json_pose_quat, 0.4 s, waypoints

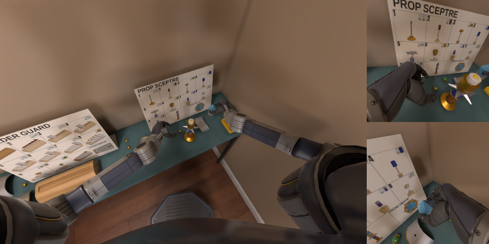R 573 -237 928, 46 51 -72, 75 -67 0, 20, tips 15 21 124, 15 68 125, 7 44 63, -10 41 57, -22 41 51. L 473 6 917, 27 -65 -71, -92 -38 0, 30, tips 15 -15 124, 15 -78 125, 6 -44 74, -10 -40 66, -21 -39 60. Base. Camera 101 -10 1572, 53 -7 -85, -12 -99 0
{"right": {"position": [0.573, -0.237, 0.928], "rotation": [0.151, -0.847, -0.380, -0.340], "gripper": 0.020, "thumb": [0.015, 0.021, 0.124], "index": [0.015, 0.068, 0.125], "middle": [0.007, 0.044, 0.063], "ring": [-0.010, 0.041, 0.057], "little": [-0.022, 0.041, 0.051]}, "left": {"position": [0.473, 0.006, 0.917], "rotation": [0.213, 0.768, -0.514, 0.317], "gripper": 0.030, "thumb": [0.015, -0.015, 0.124], "index": [0.015, -0.078, 0.125], "middle": [0.006, -0.044, 0.074], "ring": [-0.010, -0.040, 0.066], "little": [-0.021, -0.039, 0.060]}, "base": [0.000, 0.000, 0.000]}

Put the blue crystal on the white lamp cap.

{"right": {"position": [0.532, -0.195, 0.987], "rotation": [0.202, -0.778, -0.507, -0.312], "gripper": 0.006, "thumb": [0.016, 0.036, 0.121], "index": [0.017, 0.054, 0.121], "middle": [0.007, 0.045, 0.063], "ring": [-0.010, 0.042, 0.056], "little": [-0.021, 0.042, 0.051]}, "left": {"position": [0.465, -0.039, 0.868], "rotation": [0.241, 0.718, -0.583, 0.294], "thumb": [0.015, -0.016, 0.124], "index": [0.015, -0.077, 0.125], "middle": [0.006, -0.043, 0.074]}}
